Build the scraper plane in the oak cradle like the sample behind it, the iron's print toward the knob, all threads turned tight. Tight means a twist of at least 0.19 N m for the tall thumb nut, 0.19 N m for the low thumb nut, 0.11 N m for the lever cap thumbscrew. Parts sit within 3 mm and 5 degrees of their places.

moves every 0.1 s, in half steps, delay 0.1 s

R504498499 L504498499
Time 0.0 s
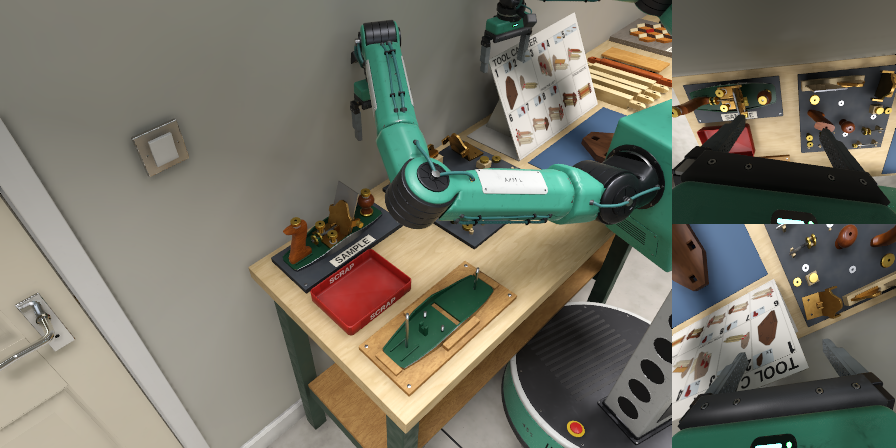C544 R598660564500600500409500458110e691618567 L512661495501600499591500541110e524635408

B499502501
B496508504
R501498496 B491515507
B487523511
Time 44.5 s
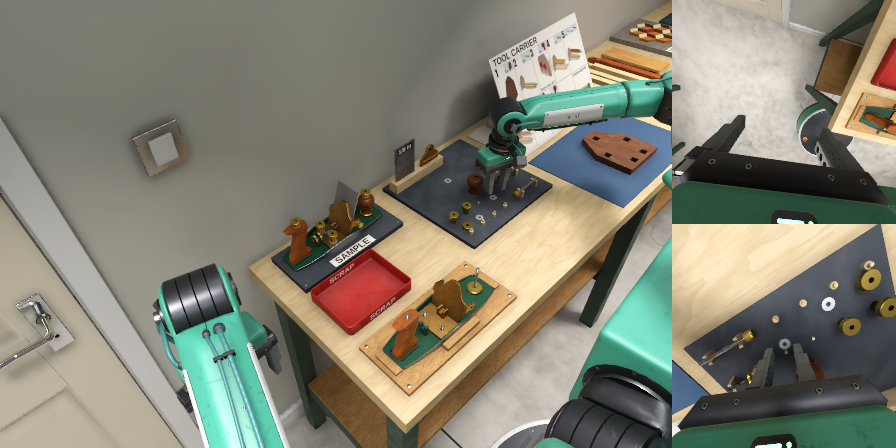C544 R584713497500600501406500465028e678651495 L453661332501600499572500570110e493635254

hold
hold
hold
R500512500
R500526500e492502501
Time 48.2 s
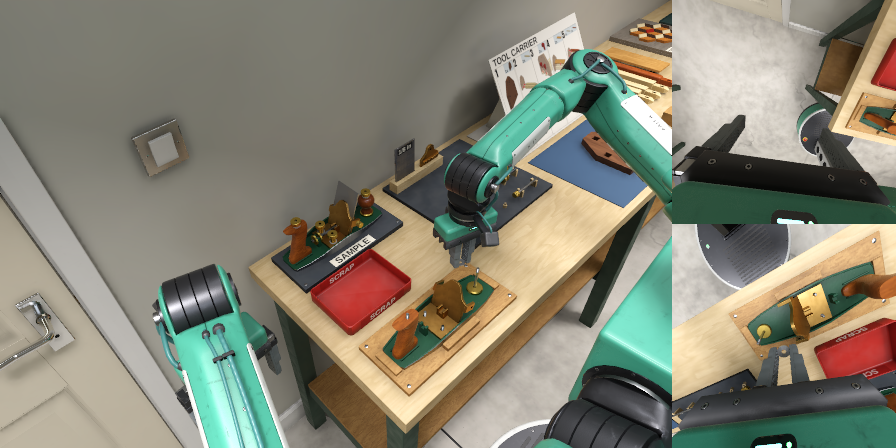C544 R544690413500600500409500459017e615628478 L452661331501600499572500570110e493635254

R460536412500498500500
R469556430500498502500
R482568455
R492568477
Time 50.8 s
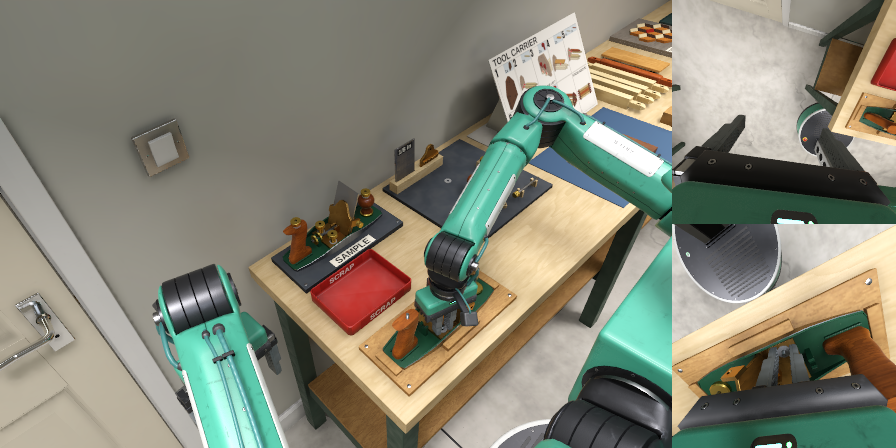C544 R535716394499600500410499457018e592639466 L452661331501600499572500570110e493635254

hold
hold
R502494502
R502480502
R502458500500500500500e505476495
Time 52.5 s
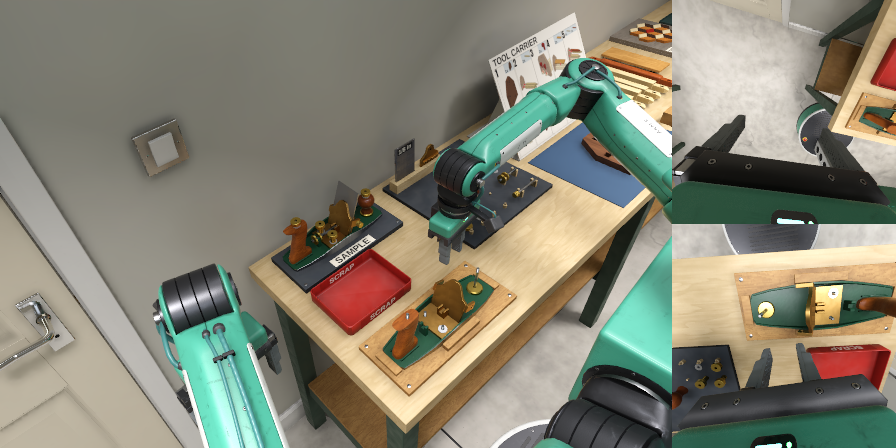C544 R543694426500600500435500424036e618634483 L453661332501600499572500570110e493635254

R527504603500466500500e565522531
R529504603502466500500
R528504601502466502500
R526504599500466502500
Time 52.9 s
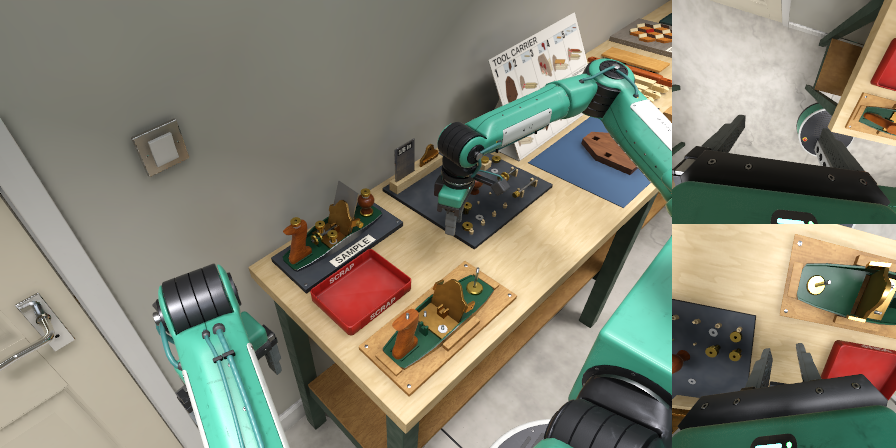C544 R548695449500600500457500410036e633640490 L453661332501600499572500570110e493635254

R528506597500468500500
R523516585502474500500
R518536566502482500500
R512546543502490500500e513520506
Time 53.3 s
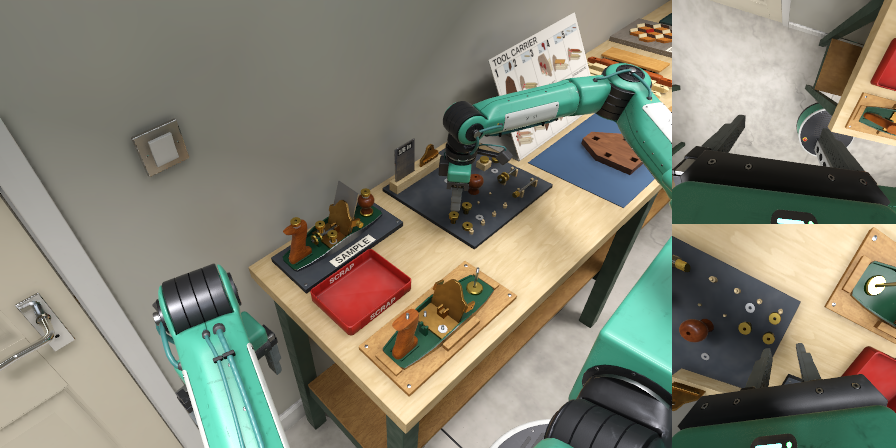C544 R553697470499600500478500402036e644645494 L453661332501600499572500570110e493635254

R507546519
R505538505500498500500
R502524502
R502512500
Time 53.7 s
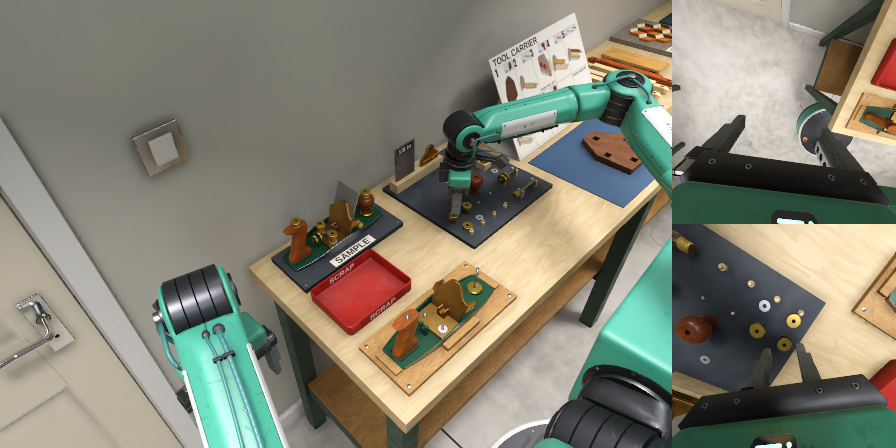C544 R555707476500600500484500401036e647650495 L452661331501600499572500570110e493635254

hold
hold
hold
R502510502502500502500
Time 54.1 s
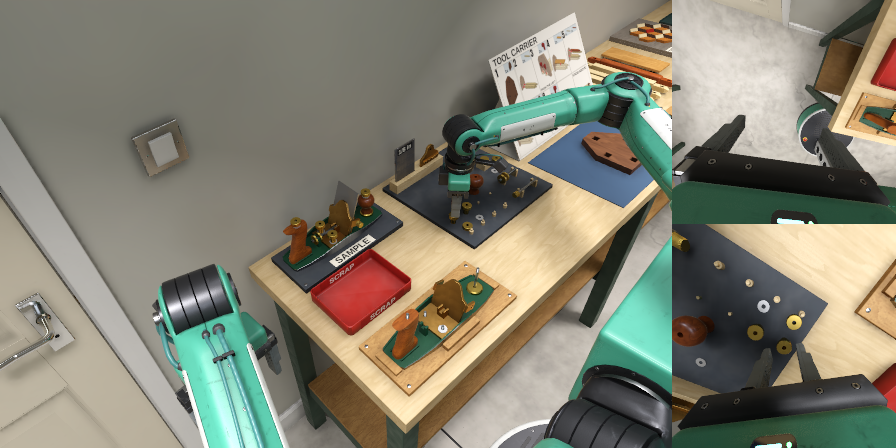C544 R555709476500600500484500401036e647651495 L452661331501600499572500570110e493635254

R502524502
R502526500
R502518500
hold
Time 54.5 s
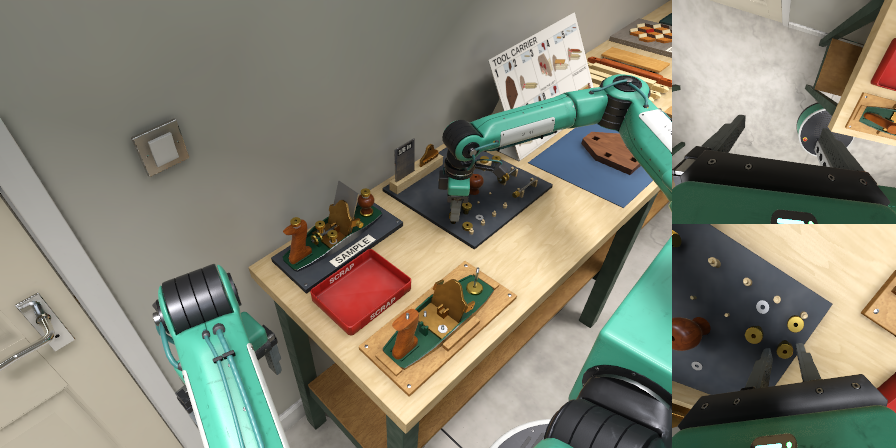C544 R555713476499600501484501401036e647652496 L452661332501600499572500570110e493635254

R504502499
R504498499500500500464
hold
R502498500
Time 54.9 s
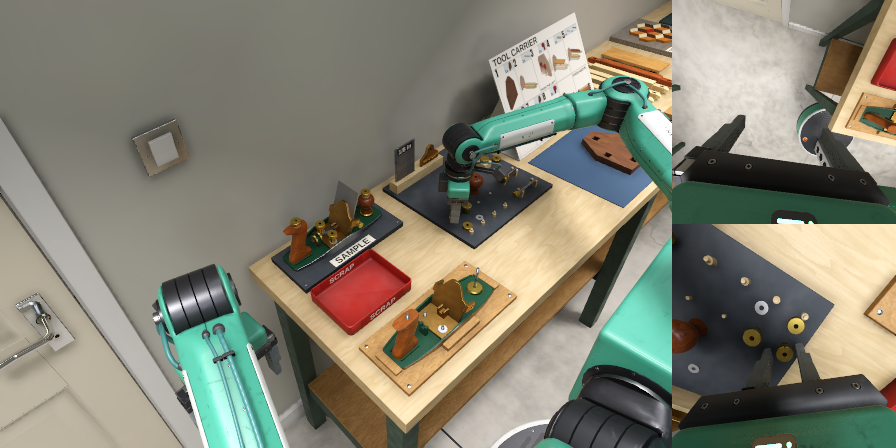C544 R555714476499600501484501401025e647653496 L452661331501600499572500570110e493635254

hold
hold
hold
R502486500
R502470498
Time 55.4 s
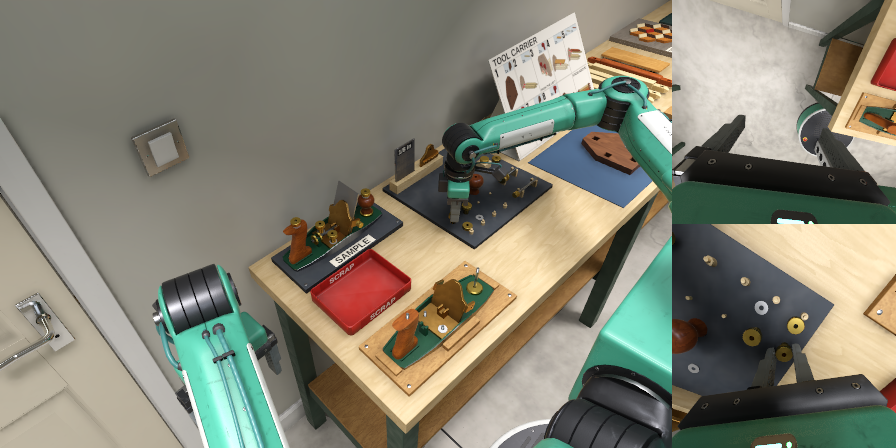C544 R555714476500600501484501401024e647653496 L452661332501600499572500570110e493635254

R500452490
R498442476500496500500
R491438449500490500500e478468492
R484444424500484500500e463468488
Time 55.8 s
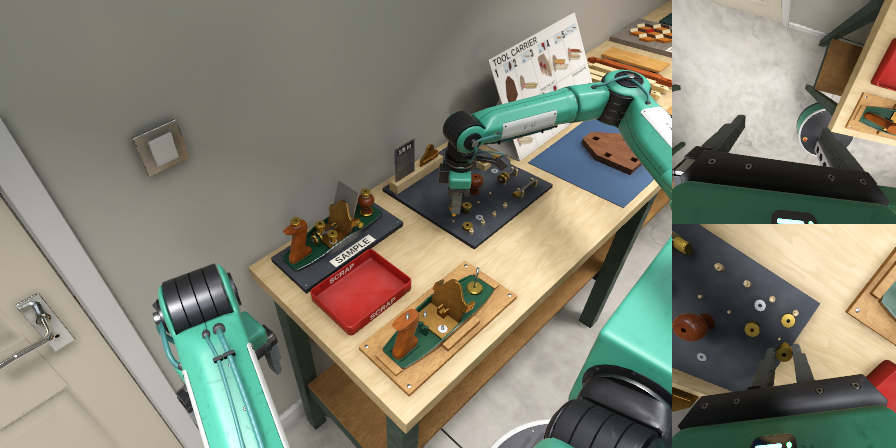C544 R553702470499600501487501401024e644647494 L453661332501600499572500570110e493635254

R480452410500478500500e455470486
R479462404498474500500e444474482
R478468402498474500500
R480472400500474500500
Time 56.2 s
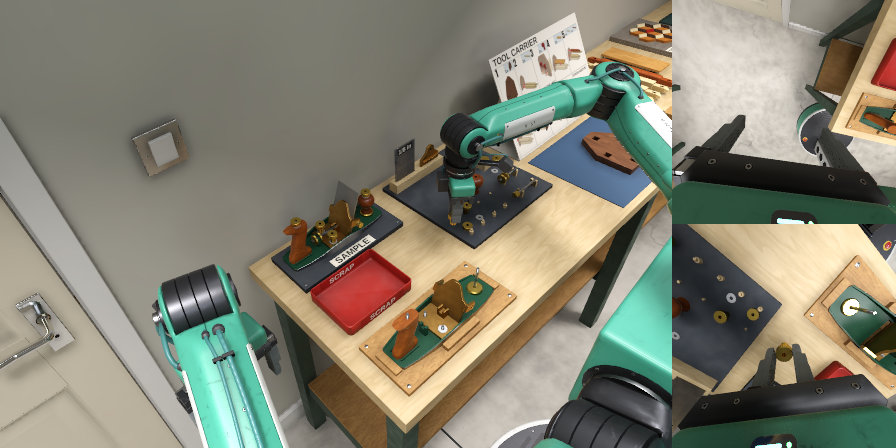C544 R549694452499600501503501400024e636642492 L452661331501600499572500570110e493635254

R480472398500472500500
R478474398500472500500
R478478398498474500500e430480464
R478480398498474500500
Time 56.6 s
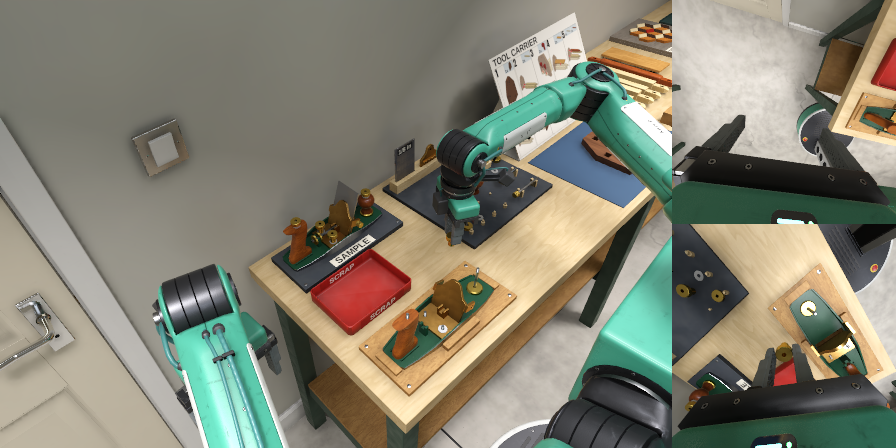C544 R544689430500600501523501403024e622638486 L452661331501600499572500570110e493635254

R478486398500472500500
R478498398500472500500
R478516402498474500500
R480534412498476500500e435512455
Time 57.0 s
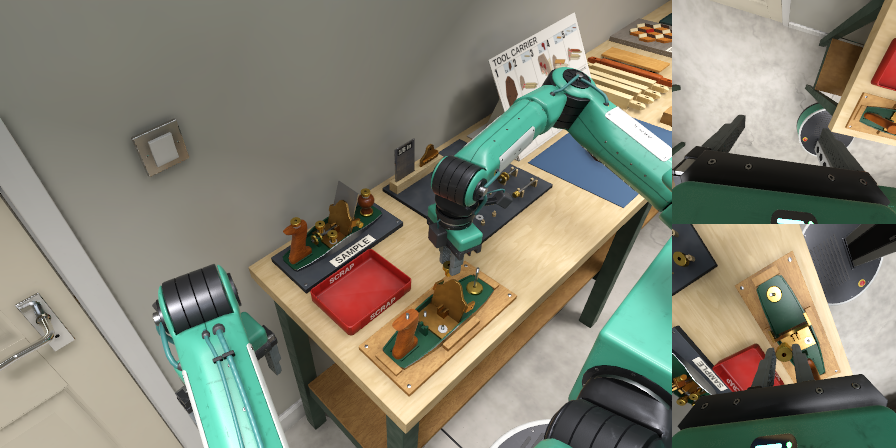C544 R538687407500600500543500410024e606635476 L452661331501600499572500570110e493635254

R488554433500480502500
R494564456500486502500
R498562478498492500500
R501550492
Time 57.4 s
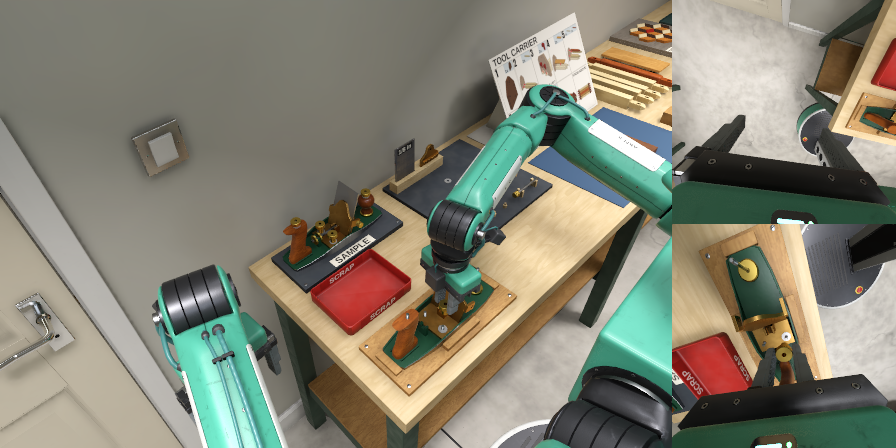C544 R536699394500600500554500416024e594639468 L452661331501600499572500570110e493635254

R504534497
R504518499
R502506500
hold
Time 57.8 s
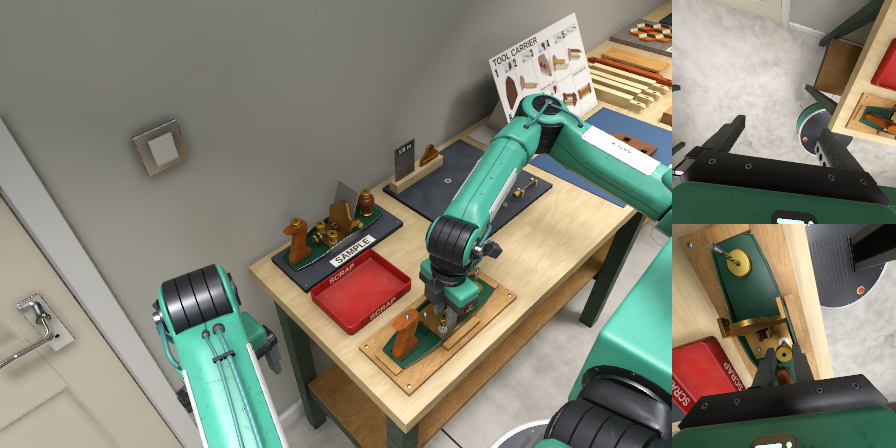C544 R536706394500600500555500416024e593644468 L452661331501600499572500570110e493635254

hold
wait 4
R502502502
R502506502
R502508502
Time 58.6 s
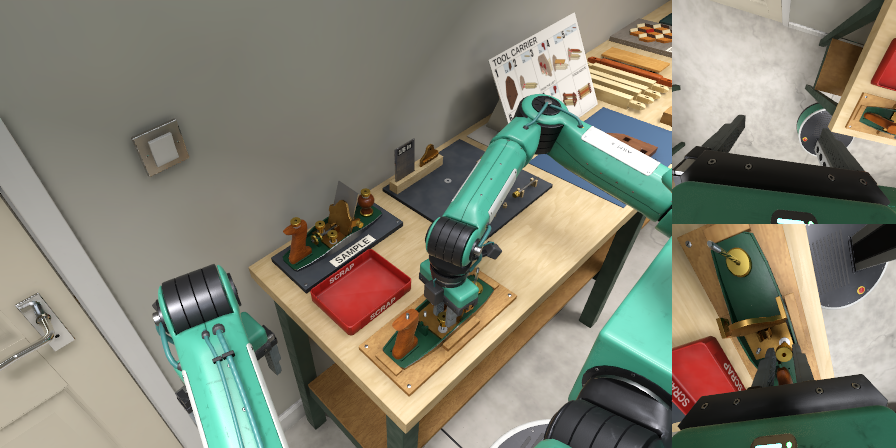C544 R535707394500600500555500416024e592645468 L452661331501600499572500570110e493635254

R504508499
R504510499
R502510500
hold
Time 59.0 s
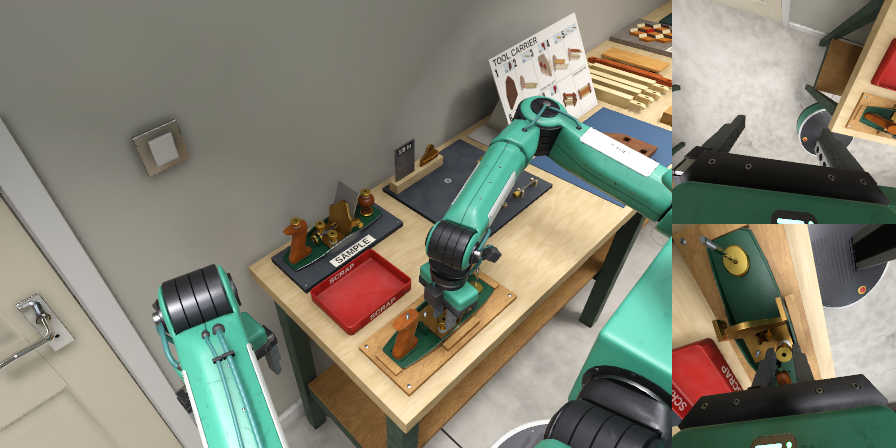C544 R535709394500600500555500416025e592646468 L452661331501600499572500570110e493635254

hold
hold
R502502502500546500500 L502498500
R502502502500594500500e499480492
R502502502502610500500
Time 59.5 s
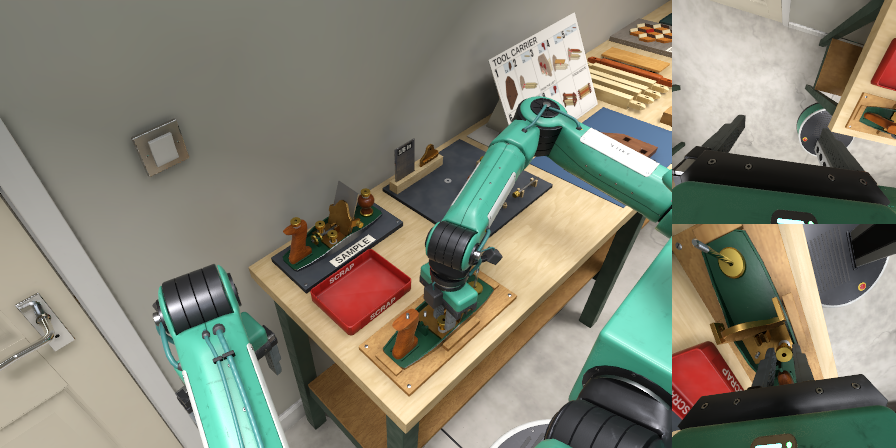C544 R535709394500600500544500410024e592646468 L452661331501600499572500570110e493635254

R502502502502612500500
R502502502500614500500
R503502504500612502500
R503502504502612500500
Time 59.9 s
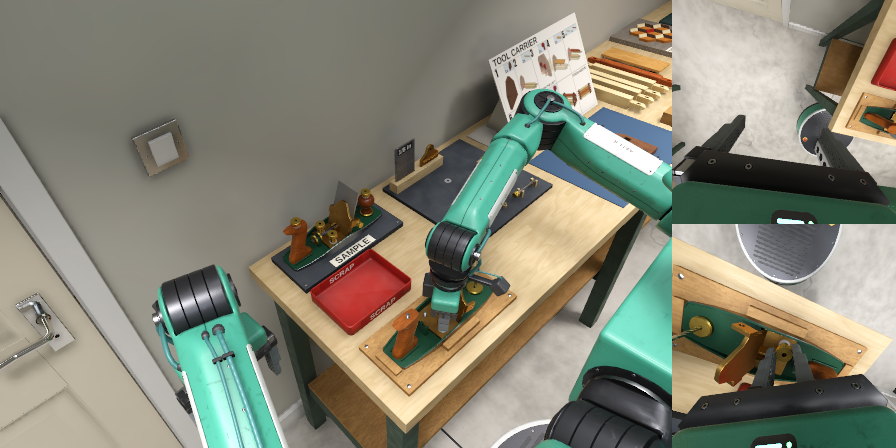C544 R535709393499600499453499412024e593640467 L452661331501600499572500570110e493635254

R503502504502614500500e500474490
R503500504500614500500
R503500506500612500500
R503500506502612500500e502470489
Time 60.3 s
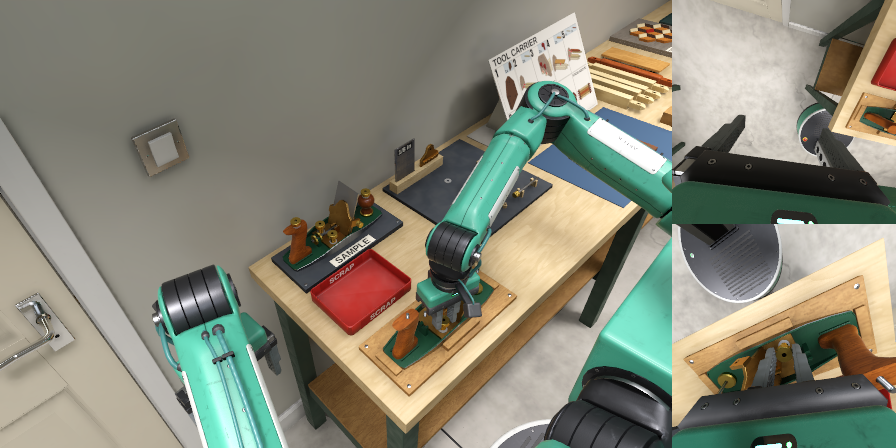C544 R535710393499600499403499475024e593635465 L452661331501600499572500570110e493635254

R505500505502614500500
R505500505502614500500
R505500505502612500500e501466484
R507500505502612500500
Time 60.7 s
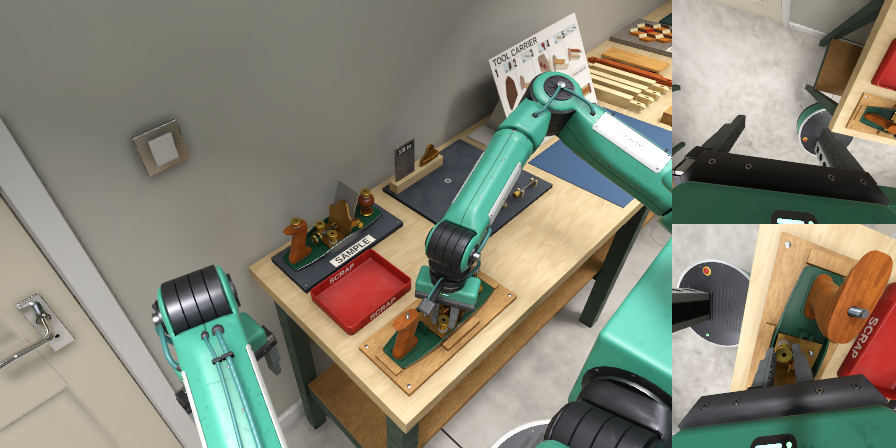C544 R535710393499600499412499547024e594630463 L452661331501600499572500570110e493635254

R507500503502612498500
R507500503500612498500e500464476
R504500501500612500500
R504498501502614500500
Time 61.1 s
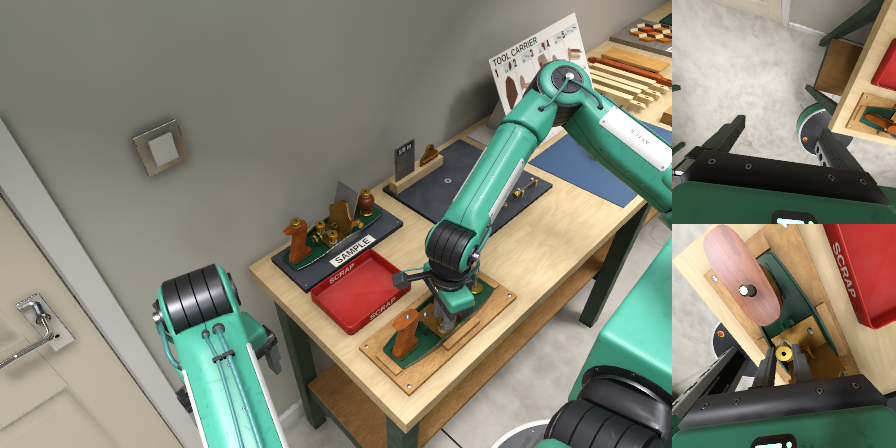C544 R535710394499600499475500597023e595622459 L452661332501600499572500570110e493635254

R504498501502614500500
R502498502500612500500
R502498502500610500500
R502498502500610500500e502456457
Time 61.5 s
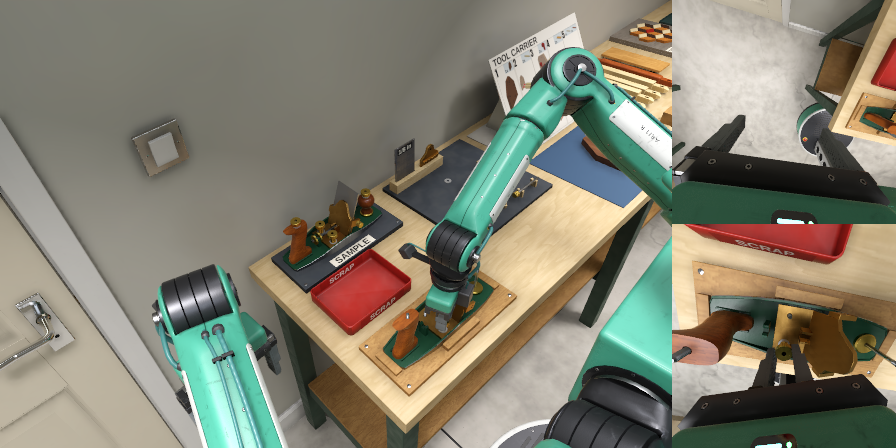C544 R535710394499600500556501583023e595613454 L452661331501600499572500570110e493635254

R504498501500612500500
R504498501500612500500
R504498501500604500500
R504498501502564500500
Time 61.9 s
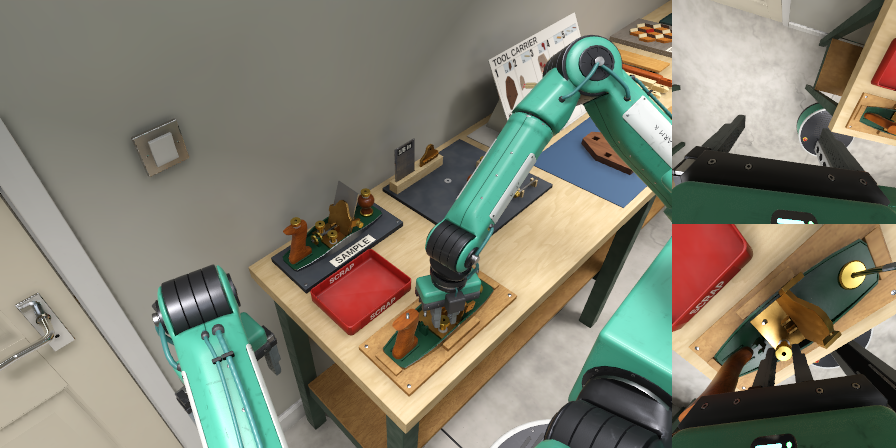C544 R535710394499600499600501504023e597601442 L452661331501600499572500570110e493635254

R504498501502524500510
hold
hold
R502498500500498500500
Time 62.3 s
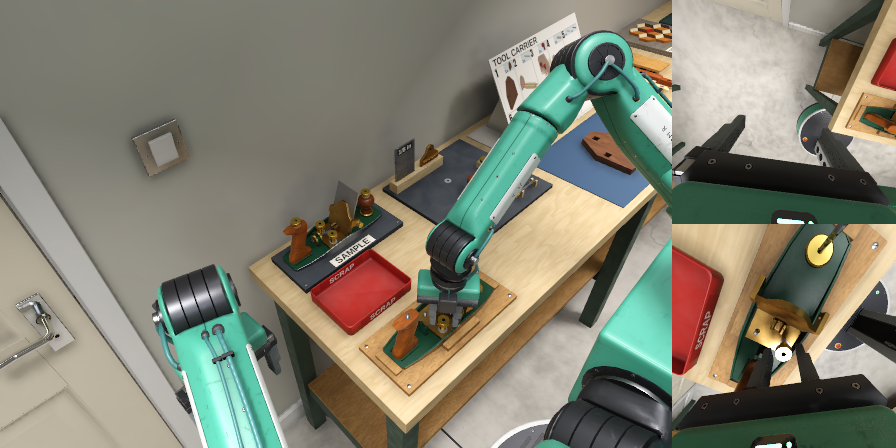C544 R535710394499600500599501484033e597600440 L452661331501600499572500570110e493635254

R502498500500490500500
R502498502500452500500
R502498502500412500500
R502500502500394500500
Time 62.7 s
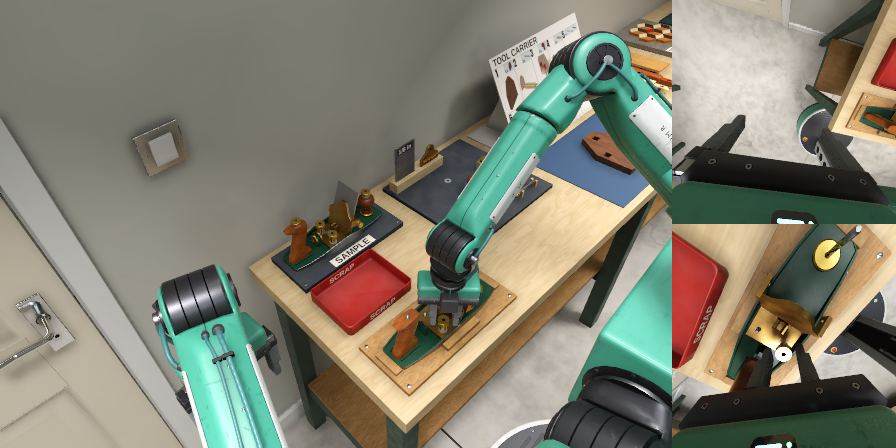C544 R535710394499600500600501500033e597602442 L452661331501600500572500570110e493635254

R502500500500390500500
R504498497500388500500
R504498499500388502500
R502500500500390502500e493540528
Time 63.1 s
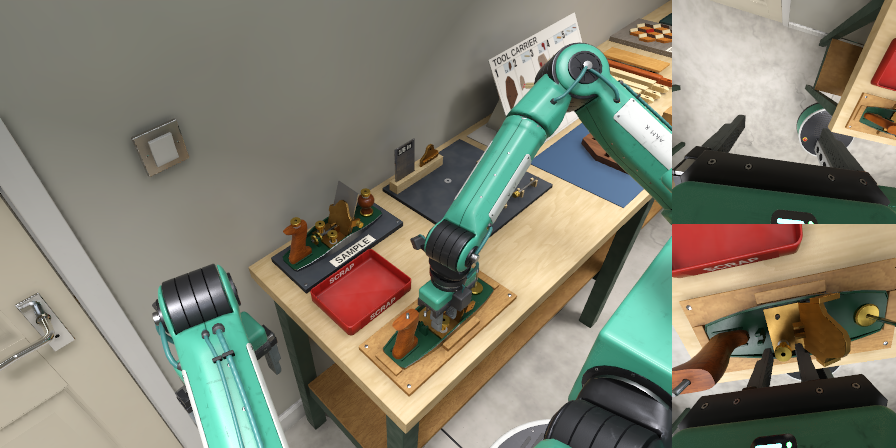C544 R535710394500600500568500573033e596612452 L452661331501600499572500570110e493635254

R502500500502390500500
R502498500502390500500
R502498500500390500500
R504500501498388500500e496538521
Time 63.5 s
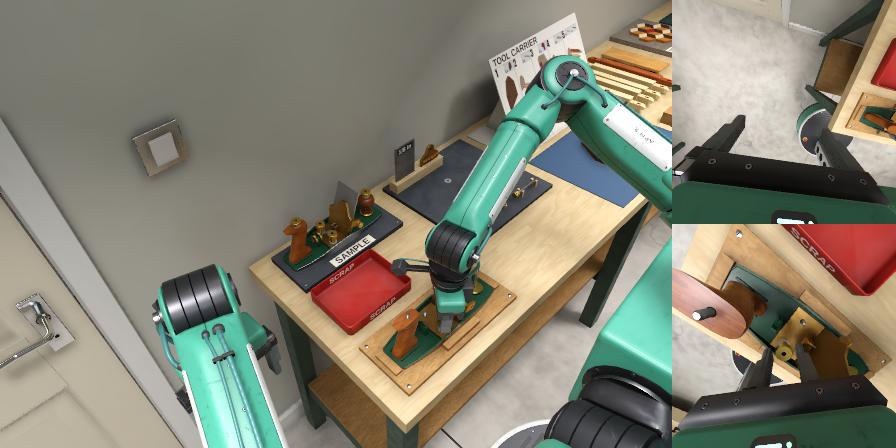C544 R535710394500600501492499600033e594620458 L452661331501600500572500570110e493635254

R504500501500388500500
R502498500500390500500
R502498498500390500500
R502498500500390500500e496530511
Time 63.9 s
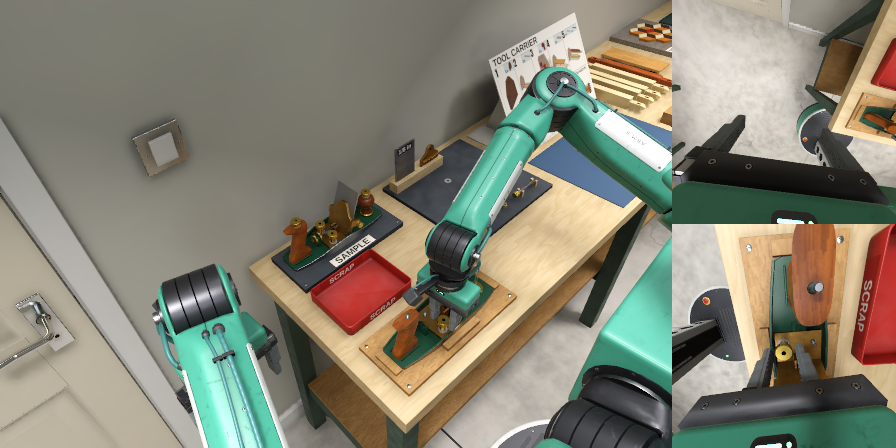C544 R535710394500600500420500560033e594628463 L452661331501600499572500570110e493635254

R504500499500388500500
R504500499500388500500
R502498500500390500500e497526509
R502498502500390500500
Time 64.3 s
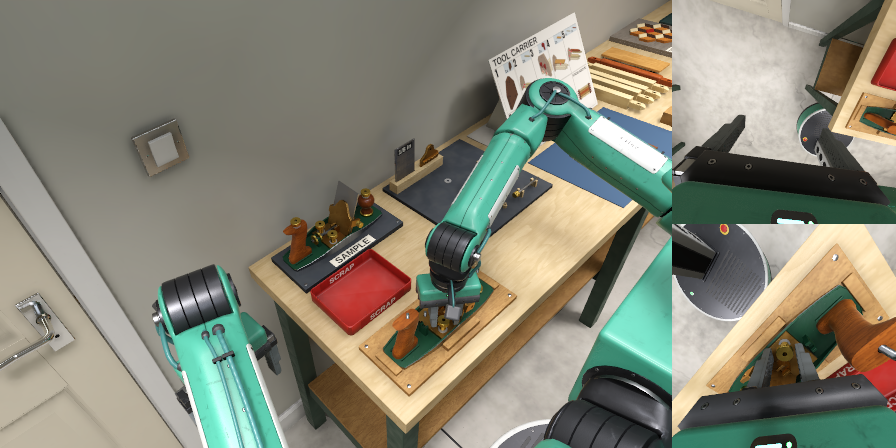C544 R535710394499600500402499481033e593635465 L452661331501600499572500570110e493635254

R502498500500388500500
R502500500500388500500e495524505
R502498500500390500500
R504498499500390500500
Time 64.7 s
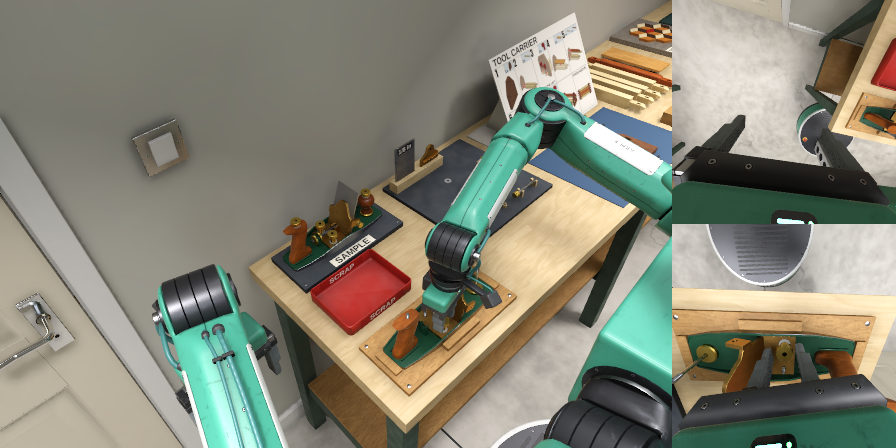C544 R535710394499600500448500414033e593640467 L452661331501600499572500570110e493635254

R502500500500388500500
R502500500500388500500e496516501
R502498500500398500500
R504498499500436500500
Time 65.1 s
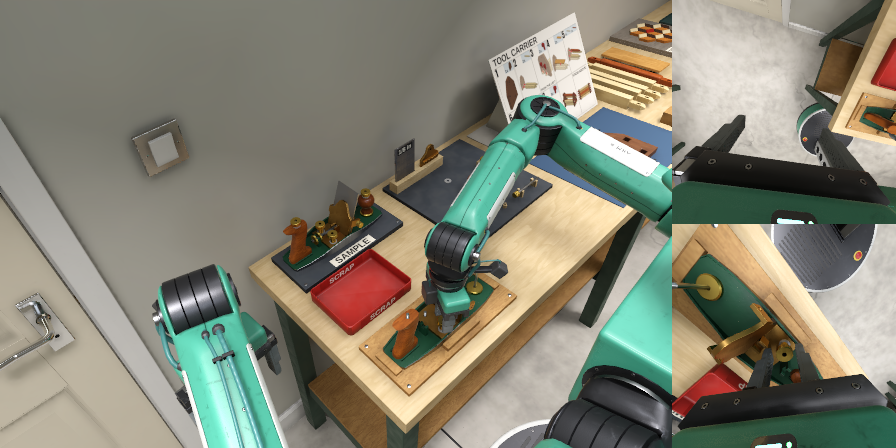C544 R535710394500600500538500408033e592645468 L452661331501600499572500570110e493635254

hold
R502498502500496502500
hold
R502498500500500500467
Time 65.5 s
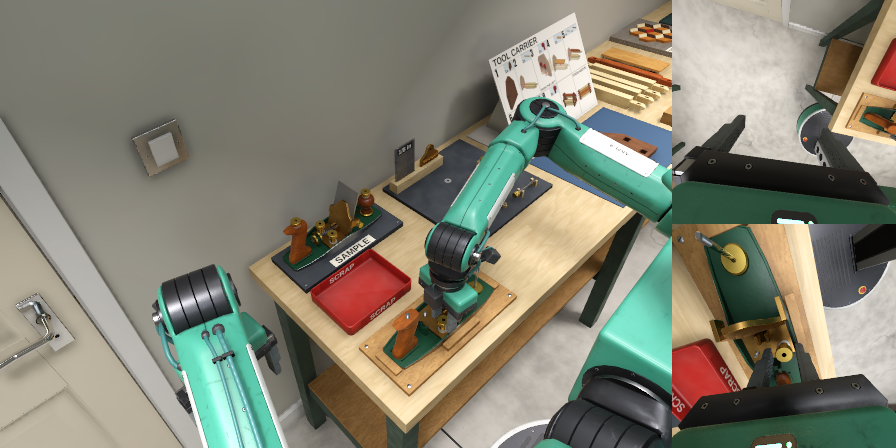C544 R535710394499600500555500417033e592646468 L452661331501600499572500570110e493635254

hold
hold
hold
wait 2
R502498500500548500500
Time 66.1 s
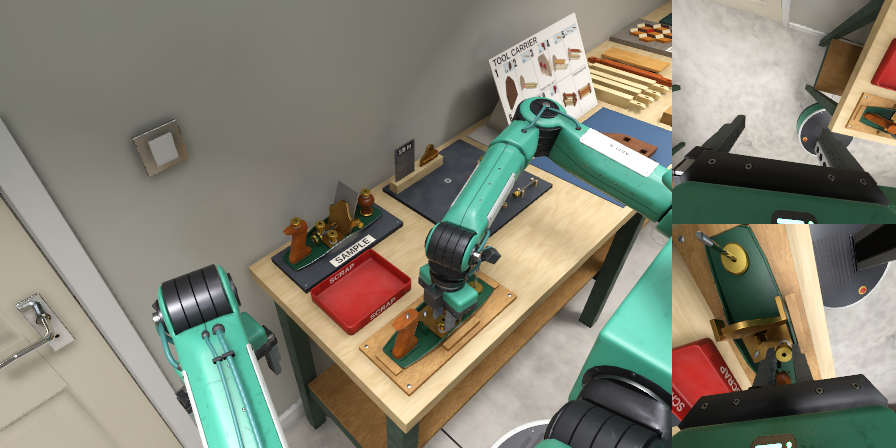C544 R535710394499600500555500417023e592646468 L452661331501600499572500570110e493635254

R502498500500594500500
R502498500500610500500
R502498502500610500500
R502498502500610500500e501478494
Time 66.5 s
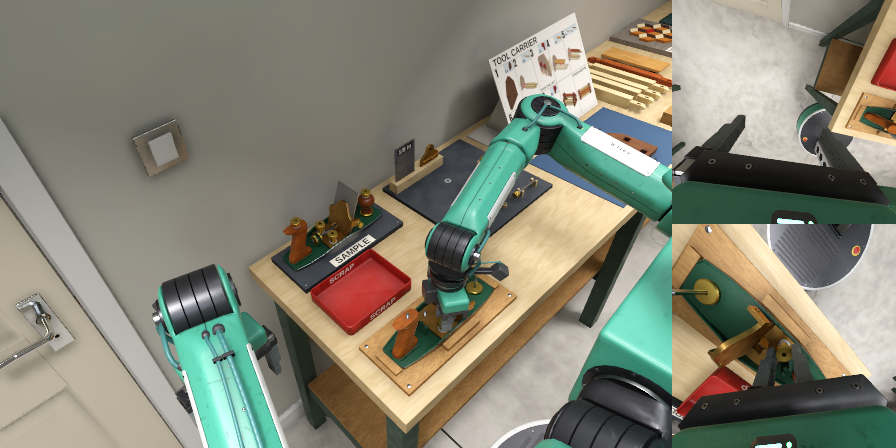C544 R535710394499600500503500400023e592644468 L452661331501600499572500570110e493635254

R502498502500612500500
R502498502500612500500
R502498502500612500500e500474490
R502498502500612500500
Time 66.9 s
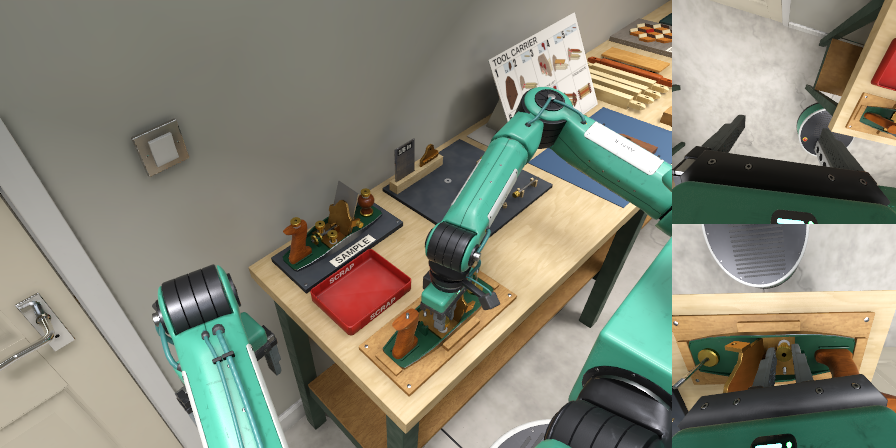C544 R535710393499600500421499439023e593638466 L452661331501600499572500570110e493635254

R502498502502612500500
R502498502502610500500
R504498501500610500500e502470487
R504498501500612500500
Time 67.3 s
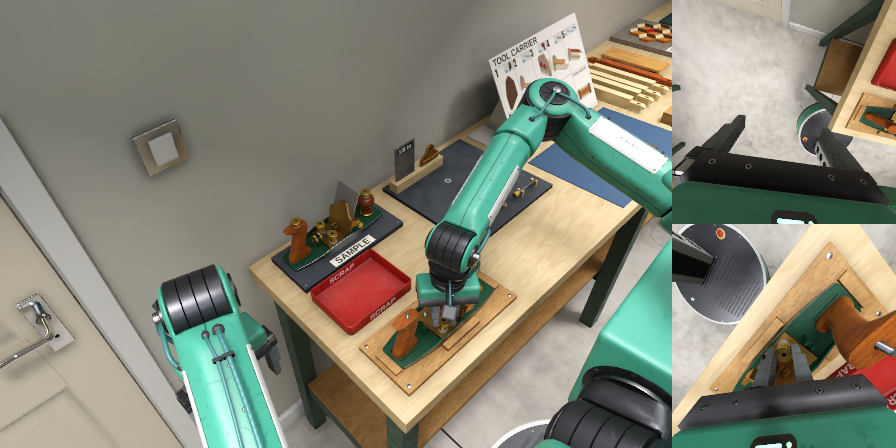C544 R535710393499600500401499517023e593632464 L452661331501600499572500570110e493635254

R504498501500612500500
R504498501500610500500
R504496501500610500500e503464481
R504496501500612500500
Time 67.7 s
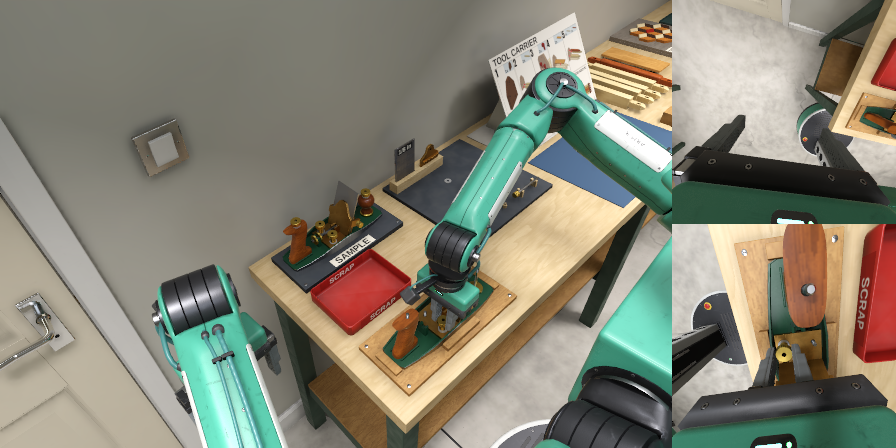C544 R535710393499600500438500579023e594627462 L452661331501600499572500570110e493635254

R504496501500612500500
R504496501500612500500
R504496501500612500500
R504496499500610500500e502458467
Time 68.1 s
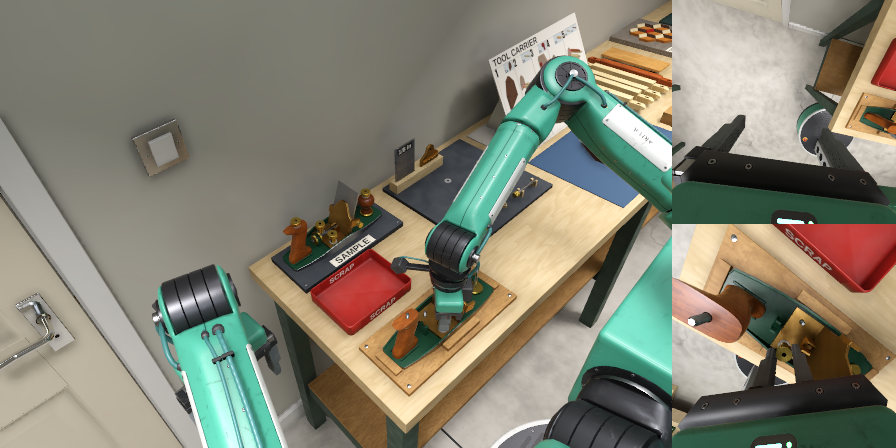C544 R535710394499600500528500596023e595617456 L452661331501600499572500570110e493635254

R504496499500610500500
R504496499500612500500
R504496499498612500500
R504496499498610500500
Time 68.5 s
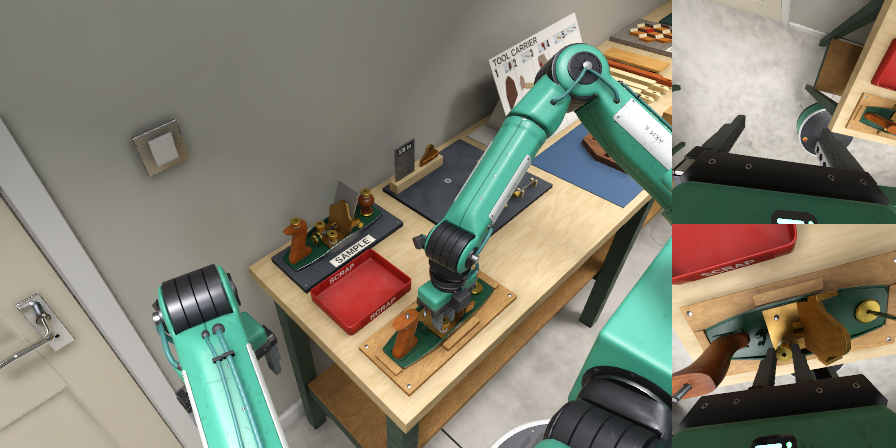C544 R535710394499600500585500553023e596610450 L452661332501600499572500570110e493635254

R504496499500602500500
R504494497500564500500
R502494498500524500510
hold
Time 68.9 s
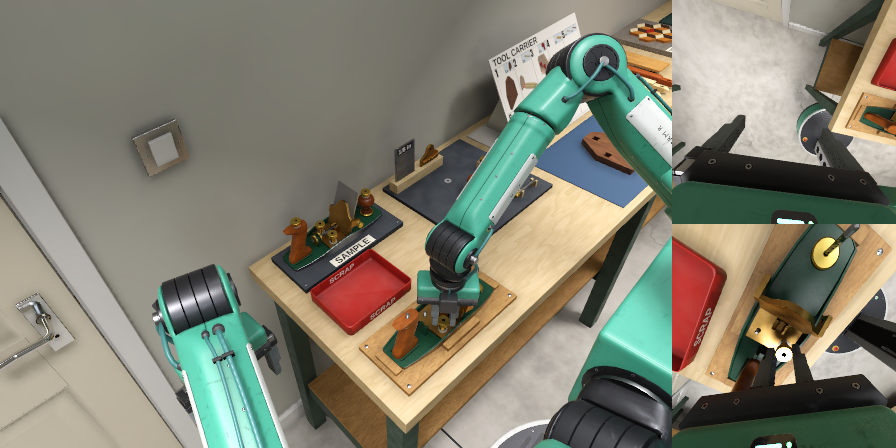C544 R535710394499600500599501485024e597602442 L452661331501600499572500570110e493635254

hold
R504500501
R502500502500492500500
R502500502500452500500
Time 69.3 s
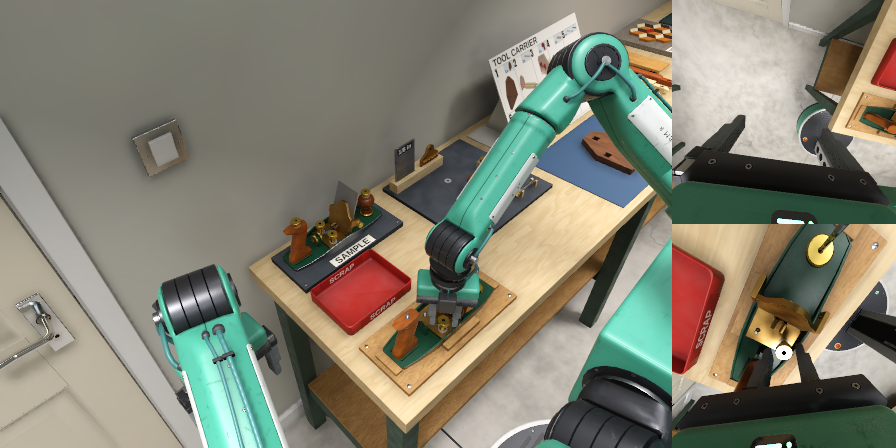C544 R535710394499600500599501484033e597602442 L452661331501600499572500570110e493635254

R504498499500410500500
R504498499500392500500e493542540
R502500502500390500500
R502500500500390502500
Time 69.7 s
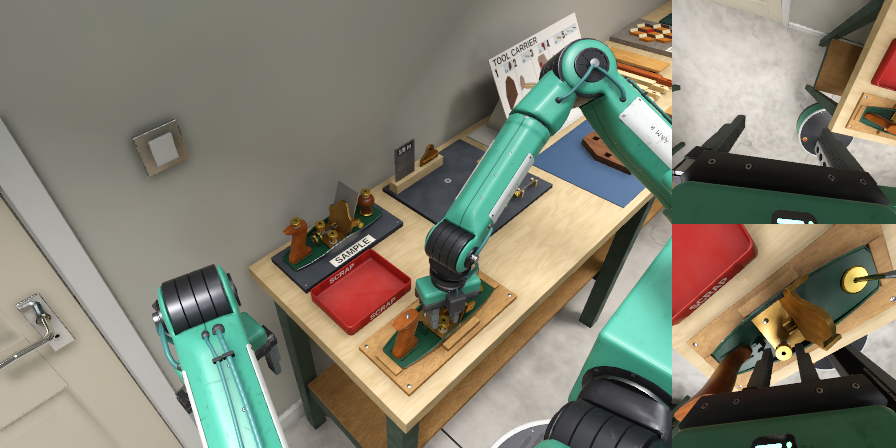C544 R535710394500600500592500539033e596608449 L452661332501600499572500570110e493635254

R502498500500390502500
R504498499500388500500
R502498500500388500500e492538524
R502500500500390500500
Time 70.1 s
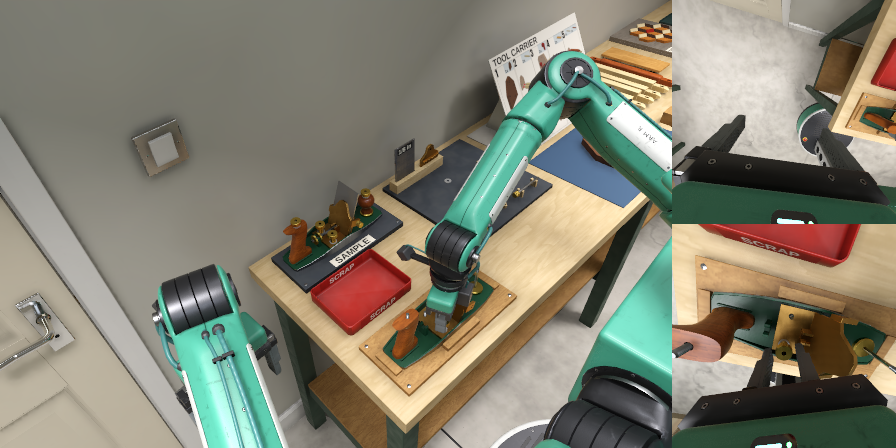C544 R535710394500600500533500595033e595618457 L452661331501600499572500570110e493635254

R502500500500390502500
R504498499500390502500
R504498501500390500500
R502500502500388500500e494532511
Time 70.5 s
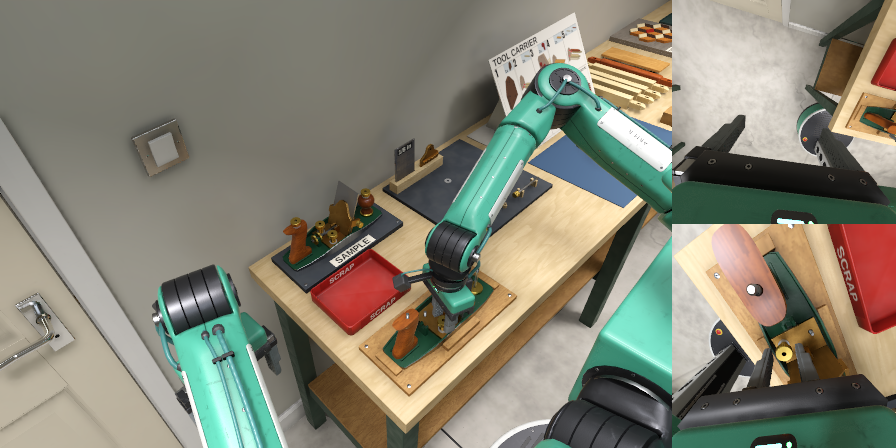C544 R535710394499600500452500588033e594626461 L452661331501600499572500570110e493635254

R502500500500388500500
R504498499500390500500
R502498500500390500500
R502498500500388500500e495528507
